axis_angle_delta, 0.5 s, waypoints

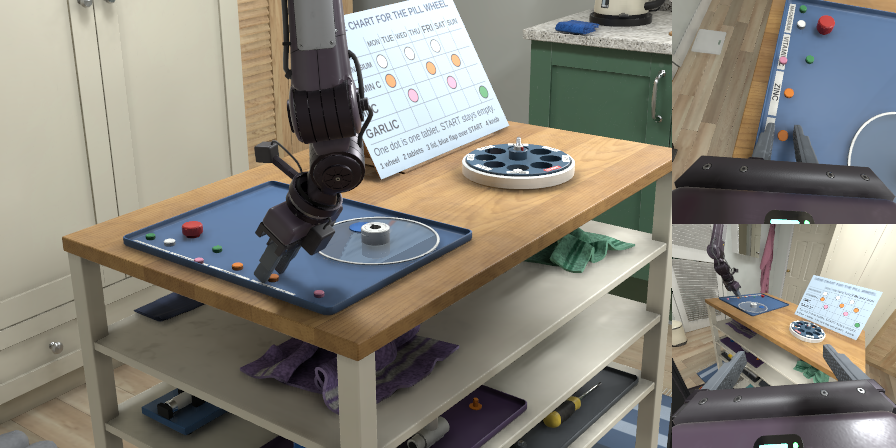R 356 -197 184, 9 97 -23, 96 -2 28, 110. L 70 580 23, 29 48 -83, 85 -52 0, 26. Base. Camera -1182 374 564, 93 9 -36, 8 -100 -4

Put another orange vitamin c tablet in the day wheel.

right position: 0.0 -0.1 0.0; rotation: -0.15 0.99 0.02 0.1
left position: -0.1 -0.1 -0.1; rotation: 0.14 0.45 -0.88 0.5; gripper: 1.2
base: 0.0 0.0 0.0
